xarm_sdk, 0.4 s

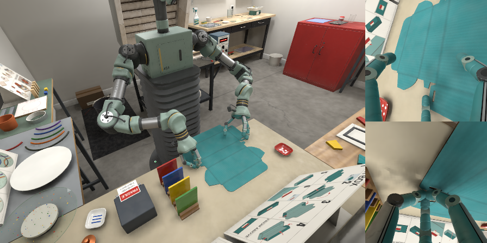R 556 -153 876, 49 11 -87, 7 98 17, 0, tips 0 -9 145, 5 3 146, -7 2 147. L 540 121 911, 53 -56 -64, -81 -57 -17, 119, tips 0 68 147, 59 -34 147, -57 -34 147. Base. Camera 987 -421 1549, -69 35 -63, 50 86 -7
right.set_servo_cartesian([556.0, -153.0, 875.5, 169.0, 28.1, 170.4])
right.set_gripper_position(0)
right.move_thumb(0.0, -8.7, 145.4)
right.move_index(5.1, 2.9, 145.8)
right.move_middle(-7.5, 2.1, 146.7)
left.set_servo_cartesian([540.2, 120.6, 911.0, -165.2, -48.5, -66.2])
left.set_gripper_position(712)
left.move_thumb(0.0, 67.9, 146.7)
left.move_index(59.1, -33.9, 146.6)
left.move_middle(-57.2, -33.8, 147.1)
base.move(0.0, 0.0, 0.0)

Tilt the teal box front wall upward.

right.set_servo_cartesian([570.2, -119.1, 892.7, 173.9, 19.5, 178.8])
right.move_thumb(0.0, -10.2, 146.6)
right.move_index(7.7, 2.2, 146.8)
right.move_middle(-7.0, 1.6, 147.4)
left.set_servo_cartesian([486.4, 124.9, 938.4, -168.5, -53.2, -67.5])
left.set_gripper_position(732)
left.move_thumb(0.0, 68.0, 146.7)
left.move_index(58.4, -34.2, 146.9)
left.move_middle(-62.3, -32.5, 146.3)
base.move(0.0, -0.1, 0.0)
